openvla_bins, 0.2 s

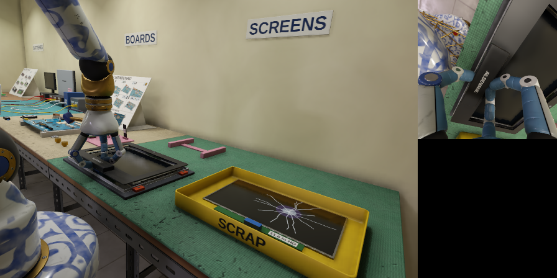R -283 67 608, -9 95 29, 65 -17 74, 20, tips 0 -32 133, 7 9 129, -6 9 128. Base. Camera 247, 8 -97 -23

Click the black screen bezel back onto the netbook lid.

128 134 129 129 128 127 9 128 128 128 128 128 128 128 128 128 128 128 128
